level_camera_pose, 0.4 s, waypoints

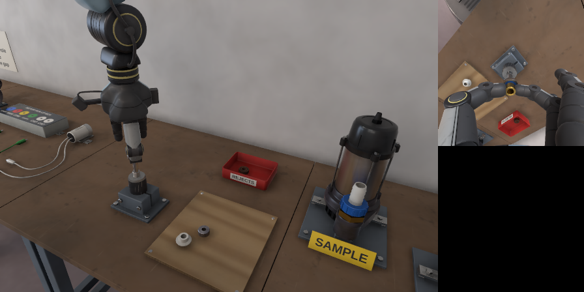R -187 357 582, -1 100 4, -33 -4 94, 12, tips 0 -20 156, 30 96 176, 0 16 158, -30 96 176. Camera 1274, 1 50 87, 100 -3 0
R453589395499600504467496594012t500500500i500500500m500500500r500500500

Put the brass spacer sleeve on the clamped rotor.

R453594395501600504524496597000t500512496m500480490
